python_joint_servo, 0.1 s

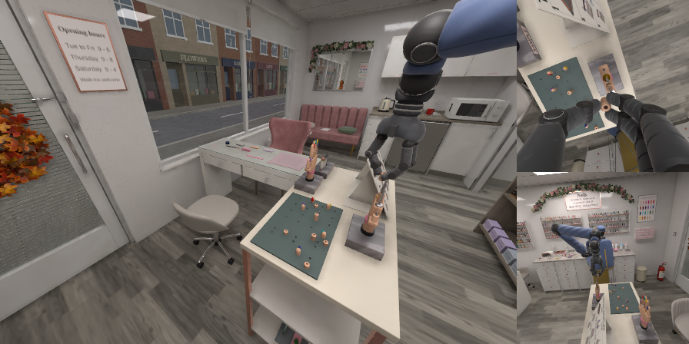R joints 141 29 -127 102 -73 40 -77, 740 -184 1152, 1 0 -100, -61 -79 -1, 6, tips 0 -14 177, 15 14 178, -15 14 178. Torso joints 569. Camera 142 26 1413, 83 30 -47, 34 -94 -1
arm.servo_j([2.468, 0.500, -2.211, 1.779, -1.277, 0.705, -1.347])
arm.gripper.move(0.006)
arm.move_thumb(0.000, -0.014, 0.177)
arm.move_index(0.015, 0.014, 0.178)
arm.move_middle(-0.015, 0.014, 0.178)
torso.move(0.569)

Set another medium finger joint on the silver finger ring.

arm.servo_j([2.486, 0.526, -2.221, 1.820, -1.276, 0.707, -1.295])
arm.gripper.move(0.000)
arm.move_thumb(0.000, -0.011, 0.175)
arm.move_index(0.015, 0.013, 0.178)
arm.move_middle(-0.015, 0.013, 0.177)
